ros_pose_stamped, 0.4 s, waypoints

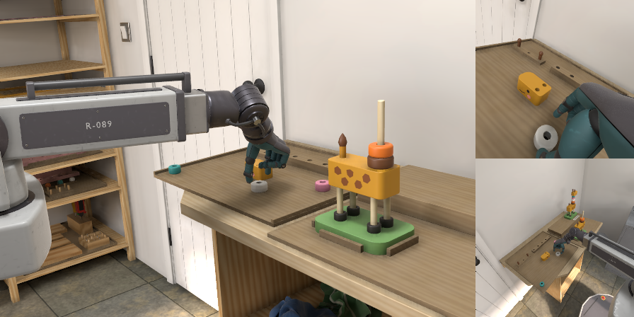R 627 112 51, -13 28 -95, 91 42 0, 30, tips 15 14 122, 15 82 123, 6 36 86, -8 31 78, -18 32 70. Base. Camera 102 -1016 447, 37 89 -27, 91 -40 -6
pose: {position: {x: 0.6266, y: 0.1122, z: 0.0514}, orientation: {x: -0.530, y: -0.834, z: -0.083, w: 0.130}}
gripper: {position: 0.0301}
thumb: {thumb_x: 0.0147, thumb_y: 0.0138, thumb_z: 0.1217}
index: {index_x: 0.0151, index_y: 0.0817, index_z: 0.1229}
middle: {middle_x: 0.0063, middle_y: 0.0360, middle_z: 0.0862}
ring: {ring_x: -0.0084, ring_y: 0.0314, ring_z: 0.0782}
little: {little_x: -0.0184, little_y: 0.0321, little_z: 0.0704}
base: {forward: 0.0000, left: 0.0000, turn_left: 0.000}

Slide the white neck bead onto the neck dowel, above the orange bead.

pose: {position: {x: 0.6263, y: 0.1119, z: 0.0266}, orientation: {x: -0.530, y: -0.834, z: -0.087, w: 0.130}}
gripper: {position: 0.0296}
thumb: {thumb_x: 0.0147, thumb_y: 0.0135, thumb_z: 0.1221}
index: {index_x: 0.0150, index_y: 0.0808, index_z: 0.1229}
middle: {middle_x: 0.0063, middle_y: 0.0359, middle_z: 0.0856}
ring: {ring_x: -0.0085, ring_y: 0.0306, ring_z: 0.0772}
little: {little_x: -0.0181, little_y: 0.0320, little_z: 0.0704}
base: {forward: -0.0001, left: -0.0001, turn_left: 0.000}
